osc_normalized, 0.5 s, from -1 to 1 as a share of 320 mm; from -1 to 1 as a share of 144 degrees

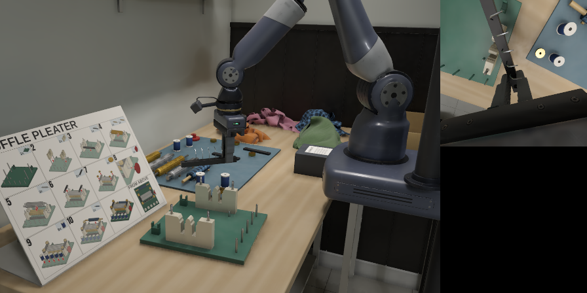R 417 169 148, 0 0 -100, 69 -72 0, 13. Base. Camera 5 1119 510, 40 -87 -31, -91 -42 2

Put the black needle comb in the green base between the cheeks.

[-0.090, 0.177, 0.018, 0.000, 0.003, 0.271, 1.00, 0.000, 0.000, 0.000]
